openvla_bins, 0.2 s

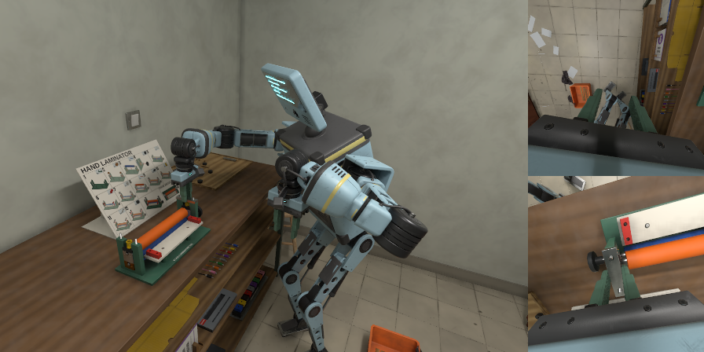R -306 84 1185, -5 91 41, -39 36 -85, 21. L 63 159 878, -5 91 41, -80 -29 53, 48. Base. Camera 719, 5 -91 -41

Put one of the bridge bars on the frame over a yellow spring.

128 128 128 128 128 128 84 128 128 128 128 128 128 112 128 128 128
